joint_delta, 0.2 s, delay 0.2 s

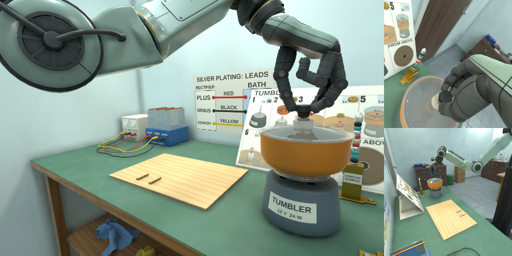R joints 5 38 82 -30 -97 46, 752 -146 239, 1 1 -100, 48 -87 0, 22, tips 19 35 148, 31 76 150, 8 76 149, -13 52 67. Torso joints 756. Camera 334 -336 272, 59 79 -18, 79 -61 -4

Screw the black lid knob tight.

R470606294405383830485t502512497i499494498m500495498r500500500
